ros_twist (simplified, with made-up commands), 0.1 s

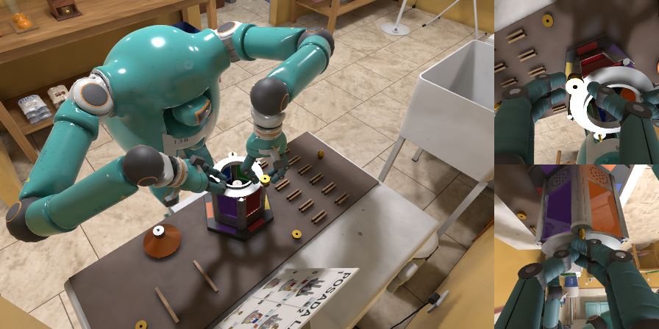R 438 -99 185, 0 68 -74, -100 0 -1, 0, tips 0 -4 145, 12 2 145, -12 3 146. L 495 -8 188, 0 0 -100, -42 -91 0, 26, tips 0 22 146, 12 -21 147, -12 -21 147. Base. Camera 847 -362 777, -51 44 -74, 65 76 0

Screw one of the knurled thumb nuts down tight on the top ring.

right_twist: {linear: {x: 0.000, y: 0.000, z: 0.000}, angular: {x: 0.00, y: 0.00, z: 0.00}}
right_gripper: {position: 0.000}
right_thumb: {thumb_x: 0.000, thumb_y: 0.000, thumb_z: 0.000}
right_index: {index_x: 0.000, index_y: 0.000, index_z: 0.000}
right_middle: {middle_x: 0.000, middle_y: 0.000, middle_z: 0.000}
left_twist: {linear: {x: 0.000, y: 0.000, z: 0.000}, angular: {x: 0.00, y: 0.00, z: 2.22}}
left_gripper: {position: 0.026}
left_thumb: {thumb_x: 0.000, thumb_y: 0.000, thumb_z: 0.000}
left_index: {index_x: 0.000, index_y: 0.000, index_z: 0.000}
left_middle: {middle_x: 0.000, middle_y: 0.000, middle_z: 0.000}
cmd_vel: {linear: {x: 0.000, y: 0.000}, angular: {z: 0.00}}
